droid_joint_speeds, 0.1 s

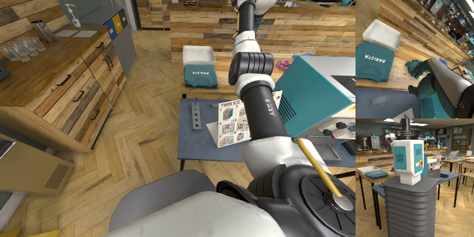R joints 87 28 33 -7 -79 14, 625 -591 1190, 5 -3 -100, 73 -68 5, 26, tips 15 26 124, 24 67 125, 6 67 125, -10 40 66, -21 39 60. Torso joints 358. Base. Head -20 52. Camera 78 -32 1451, 56 -21 -80, -34 -94 1

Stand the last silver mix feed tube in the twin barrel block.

[-0.58, -0.01, 0.72, 0.26, -0.24, 0.07, 0.73, 0.000, 0.000, 0.000, 0.000, 0.000, 0.000, 0.000, 0.000, 0.000, 0.000, 0.000, 0.000, 0.000, 0.000, 0.000, 0.000, 0.000, 0.000, 0.00, 0.00, 0.00]
